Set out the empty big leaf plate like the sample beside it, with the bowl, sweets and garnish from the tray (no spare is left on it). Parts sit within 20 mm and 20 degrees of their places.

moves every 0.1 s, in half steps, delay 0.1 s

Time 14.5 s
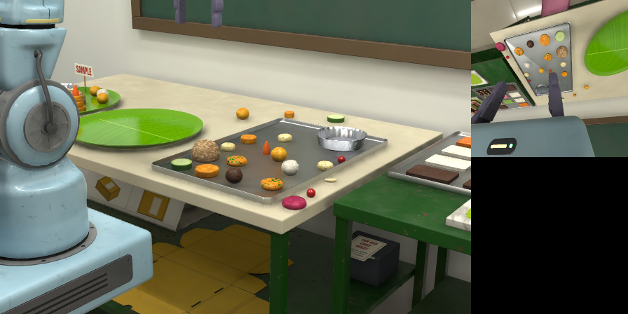C518 R476532546500600500423500564072e439452479

hold
R500506500
R500520500e500518500
R500536500e500536500
R500544500e500544500
R500544500e500542500
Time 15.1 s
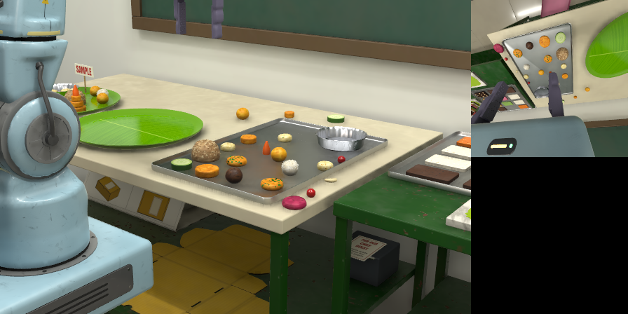C518 R476540546500600500423500564072e440458479

R500538500e500542498
R500524500e498532498
R500506500
hold
hold
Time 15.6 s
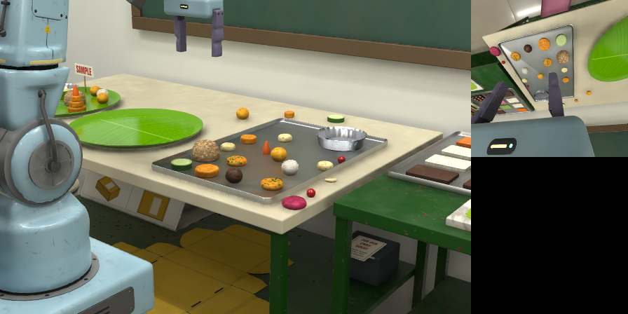C518 R476544546500600500423500564072e439465479

hold
hold
R512510507498496498500
R529522516498490496500
R550536527496482494500
R566544536496476492500
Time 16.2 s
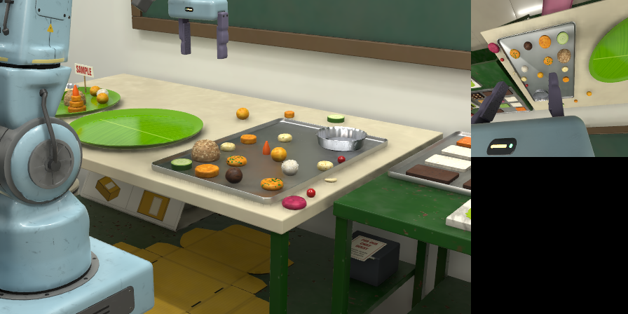C518 R480547549502600499419502559072e445466484

R577552545494472492500
R579554547495472490460
R579554549495472490460
R579552551495472490460
R581552555497472488461
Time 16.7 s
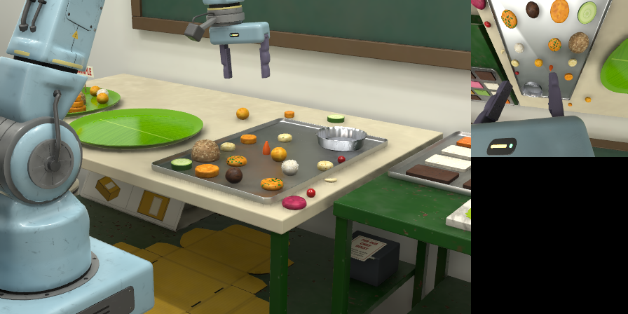C518 R501561562510599495408511536052e462476502

R581552555497472488500
R577552555499474490500
R578554557499474490500
R576554558499474488500
R574554560499474488500
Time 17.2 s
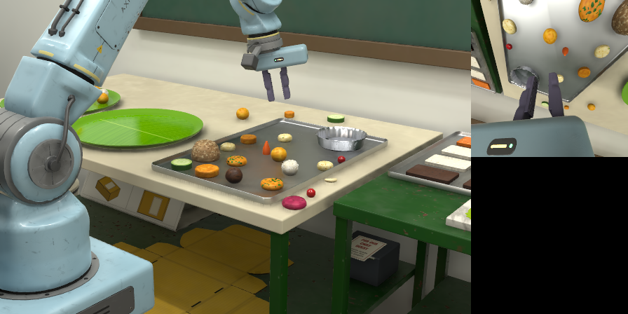C518 R524578579522598497403522509020e476492517

R567552556501474490500
R559548551502478492500
R544542539502484492500
R528534528502490494500
R515522515
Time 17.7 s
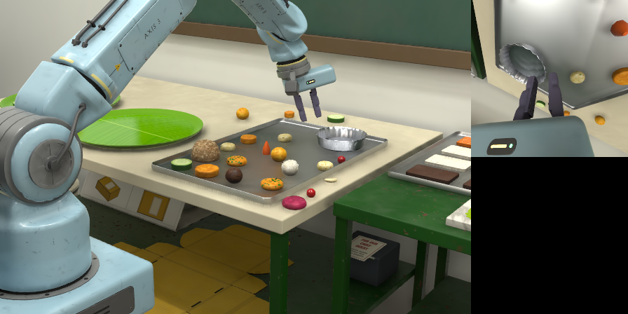C518 R537589590528596502404528493020e485507526

R508514506500498500500
hold
R500502500
hold
hold
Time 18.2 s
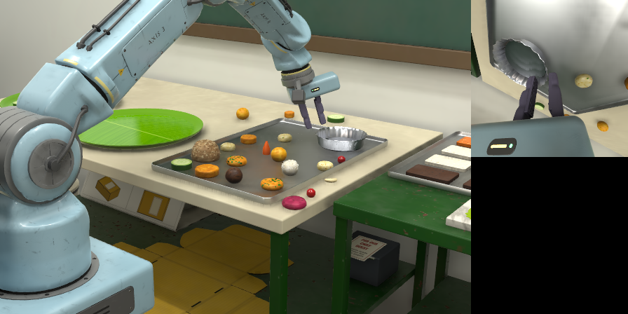C518 R539592592529596502405529491020e486509527

hold
R504514498
R508528498
R510536499
R510532499502500498500
R508524500
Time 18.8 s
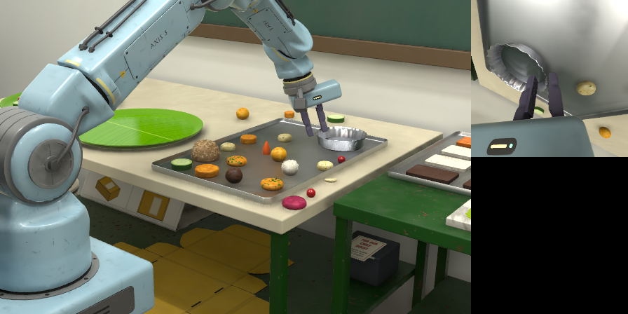C518 R541599591529596503405529491020e488512528

R506514500
R508504502
R512498501
hold
R502500500
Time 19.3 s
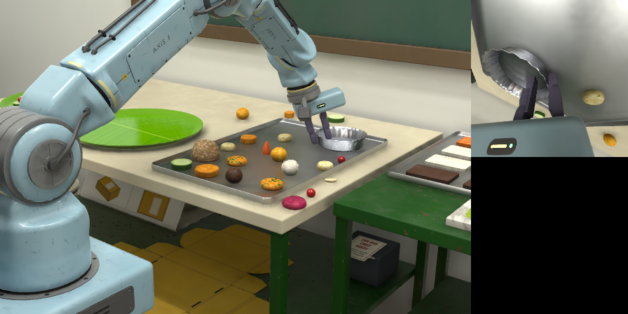C518 R543600592530595503405530491020e489514529

hold
R500500500500500500480
hold
hold
hold
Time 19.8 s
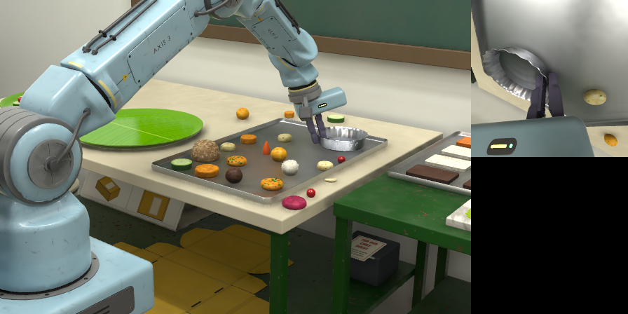C518 R543600592530595503405530491003e489514529

hold
hold
R500498500
R500492500
R500482500
R500470500
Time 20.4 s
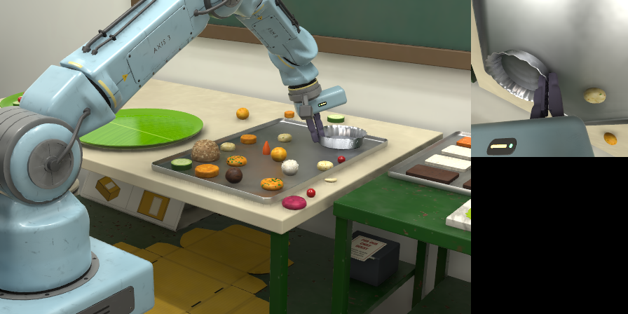C518 R543598592529596503405530491002e489513528

R500466500
R500472500
R500484500
hold
R500498500
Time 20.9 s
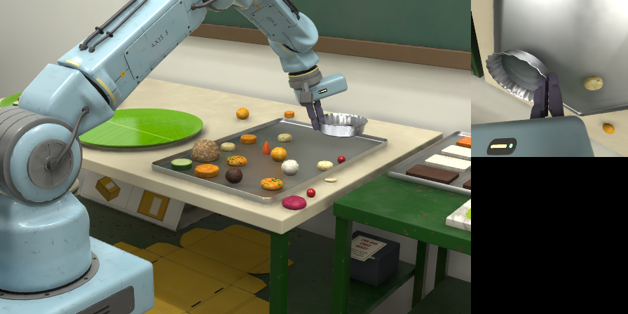C518 R543592591529596503405530491002e488511527

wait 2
R488492505
R471486512500498500500
R445484523500496500500
R424488533500496500500e465480512
R410494537498496500500e459482517
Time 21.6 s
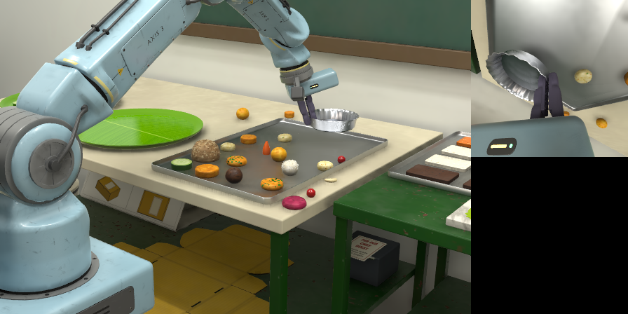C518 R534590595529596504405529490002e482507529

R404498538500494500500
R402500540500494500500
R404500540500496500500
R404502540500496500500
R402502540500494500500
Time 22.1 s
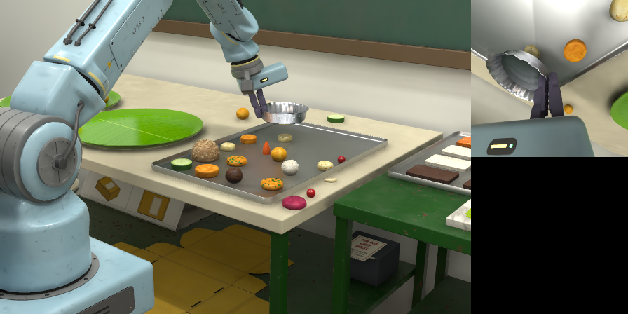C518 R508590605529596505406530485002e468503535

R402502540500494500500
R402502540500494500500
R402502540
R402502540500496500500
R402504540500494500500
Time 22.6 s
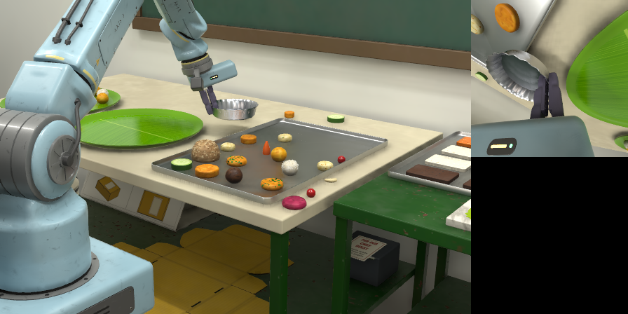C518 R481590616529595506406530481002e454504542

R404502540500494500500
R404502540500494500500
R402502540500494500500
R402504540500494500500
R402504540
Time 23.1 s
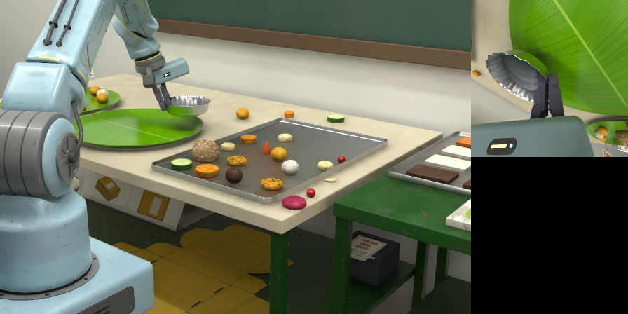C518 R451591627529595508408530475002e440509549

R402506540500496500500
R406508538500494500500
R414514535500494500500
R424522531502496500500
R451530521
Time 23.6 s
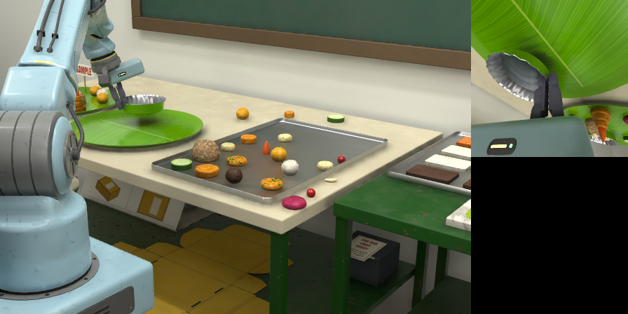C518 R426594637528595509409530471002e425520556

R477532509500498500500
R492526504
R498514502e508508502
R500506500
R502504498500500500511
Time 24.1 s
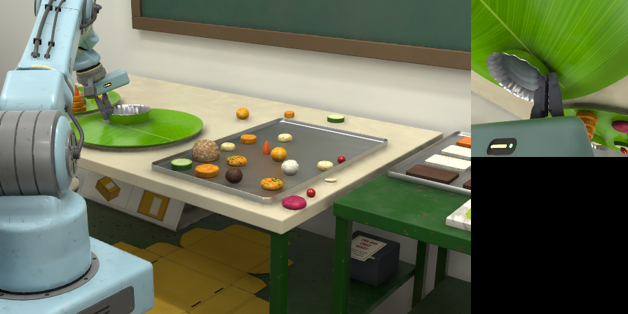C518 R423600638528595509409530470002e424525558

hold
R500502500
hold
hold
hold
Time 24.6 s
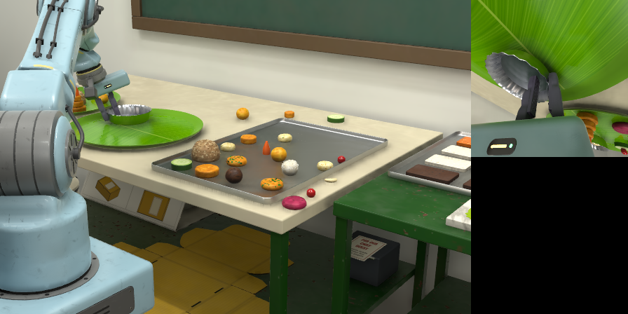C518 R423600638528595509409530470017e424525558

R494500498
R490498497
R490490497
R492476496
R490450493
R493432482500500502535
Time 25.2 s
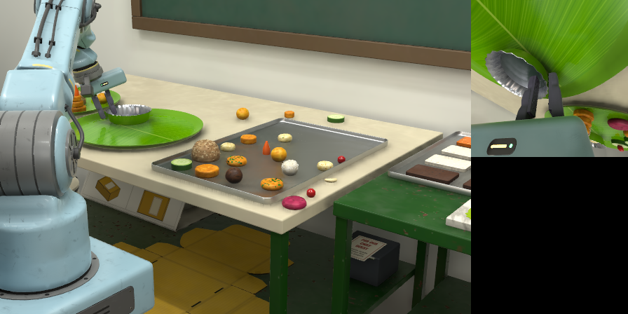C518 R420594637528595509409530470017e423521556

R519448455500500504500
R550474431498500504500
R563490418498500504500
R559496418496500506500
R561498418496500506500
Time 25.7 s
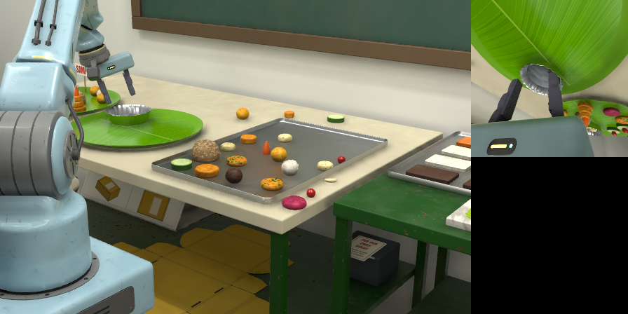C518 R432587619524597508408526470052e433501543

R563502418498500506500
R561502416498498506500
R561502418
R563502416496500504500
R561502416496500506500
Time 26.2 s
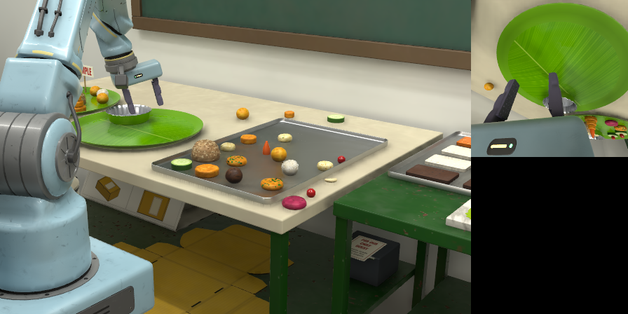C518 R448587599520598507408522468052e445488529

R561502418498498506500
R561502418498498506500
R563502416
R563502416498500504500
R559502418496500506500
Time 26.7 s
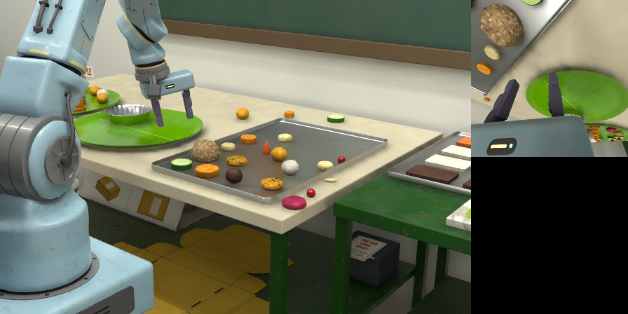C518 R467588574515599506407516467052e454480514

R561502418496498506500
R561502418498498506500
R561502418498500504500
R561502418498500504500
R561502416498500506500
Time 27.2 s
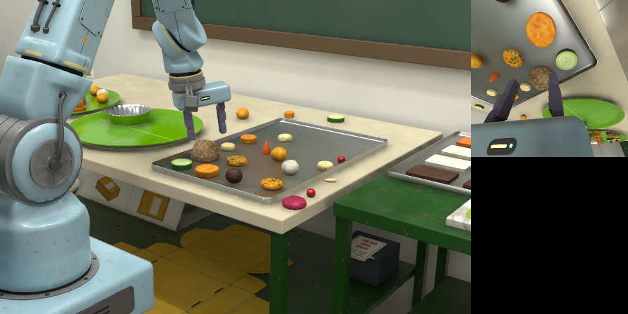C518 R484588552510599504407510466052e462476500

R563502416496498506500
R561502418496498504500e533496446
R561502418498500504500
R561502416498500504500
R561506416498498506500
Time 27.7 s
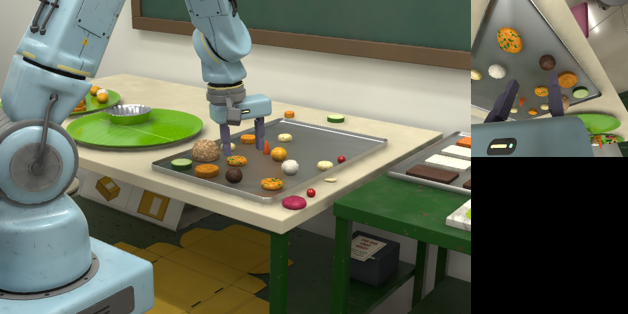C518 R502589529505600502406505465052e471475485

R559508418498498506500
R556510425498500504500
R548512435498500502500
R537516450498500502500
R526518466498500502500
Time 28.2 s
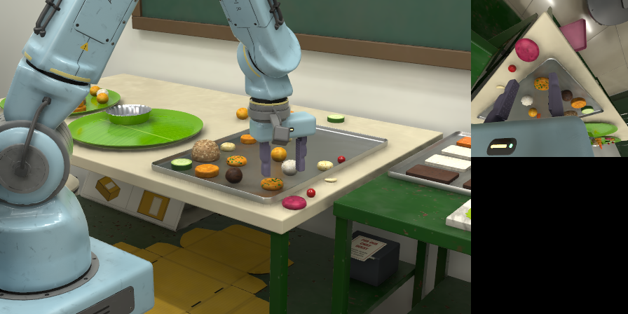C518 R516592510501600501407501464052e479477475

R513516483
R504512496
R500506500
hold
hold
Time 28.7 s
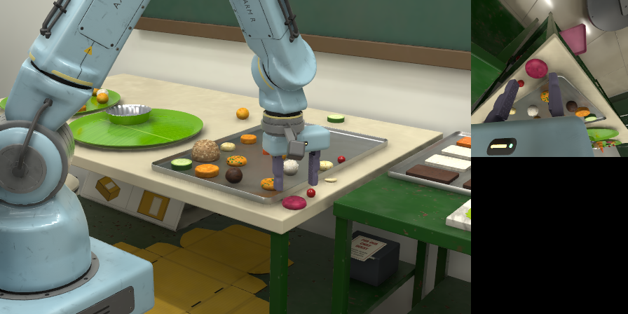C518 R518595508500600500407500464052e482479474

hold
R500512502
R500526502
R500534502
R498532502
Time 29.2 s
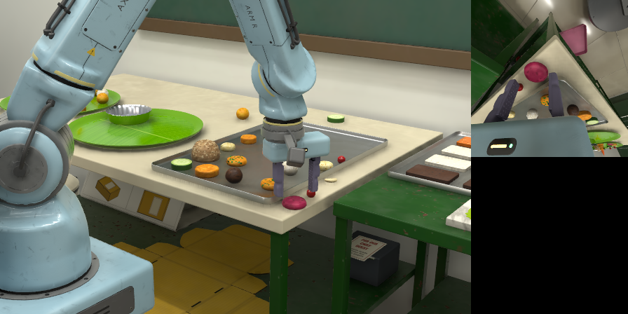C518 R517600509500600500407500464052e485481476

R498522502
R500512500
R504504500
R508502502
hold
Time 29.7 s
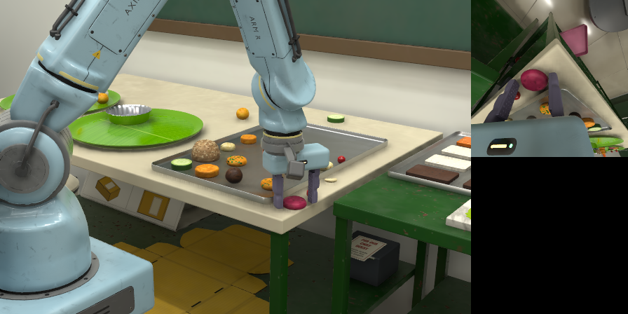C518 R518603509500600500407500464052e487483478

hold
R500500500500500500493
hold
hold
hold
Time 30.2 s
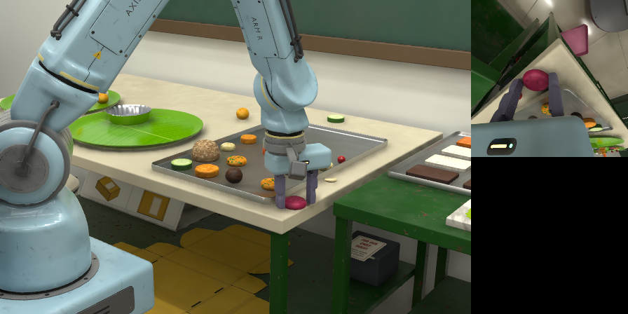C518 R518603509500600500407500464045e487483478

R500500500500500500495
hold
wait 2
R500498502
R500494502
R500488500
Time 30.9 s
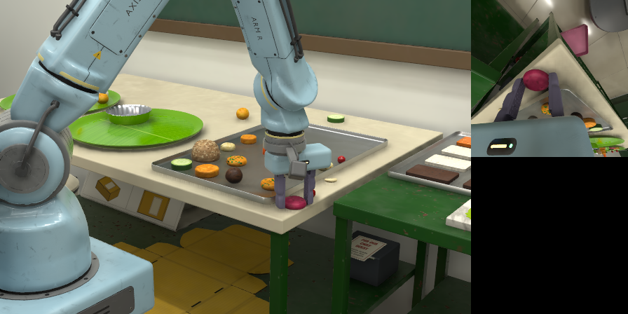C518 R519603509500600500407500464040e487483478

R500476498
R500468500
R500470500
R500478500
hold
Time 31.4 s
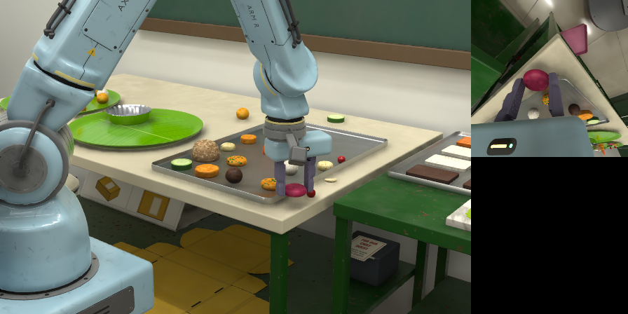C518 R518595509500600500407500464040e482479475

hold
hold
hold
R492490508500502500500
R481482521
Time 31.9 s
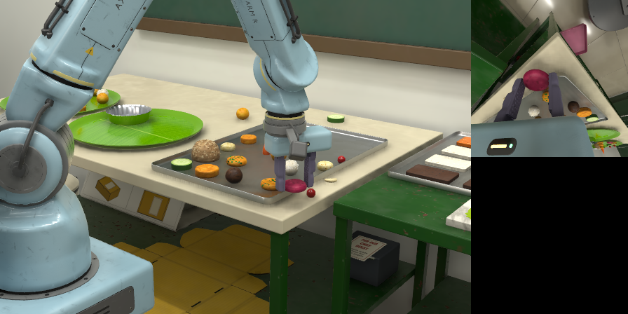C518 R517594510500600500406500465040e482479475

R462482542500504500500
R445486559500506502500
R434488568500508500500
R432492572500508500500
R430496576500508500500
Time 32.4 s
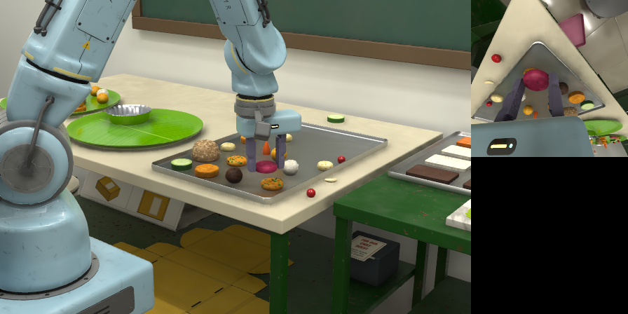C518 R503591525500600500405500470040e473476484

R430496576500508500500
R430496574500508500500
R430498574500510502500
R430498574500510502500
R430496574500508500500
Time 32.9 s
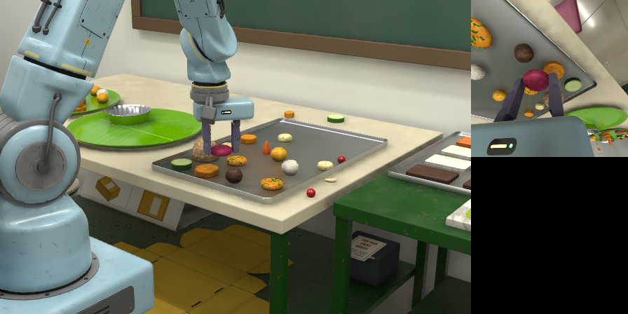C518 R481590548500600500402500479040e466476497

R430498574500508500500
R430498574500508500500
R430498574500508500500
R430496574502508500500
R432498574502508500500
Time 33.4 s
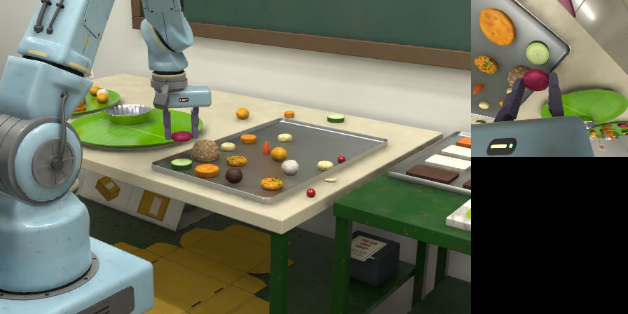C518 R463589566500600500401500486040e458479510

R432498574500508500500
R430500574500508502500
R430502574500508502500
R432508574500508500500
R432516572500508500500
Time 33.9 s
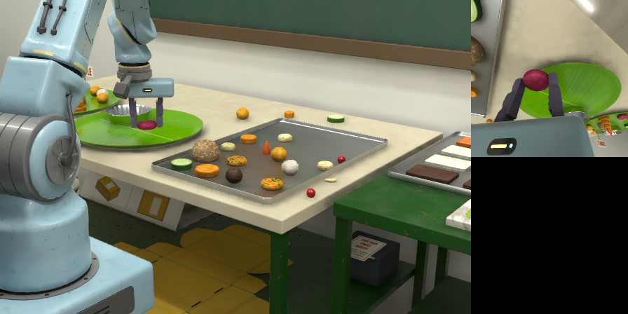C518 R442590588500600500400500495040e450486524

R442528562500508500500
R453538551502506500500
R472542530
R489538513
R500528502
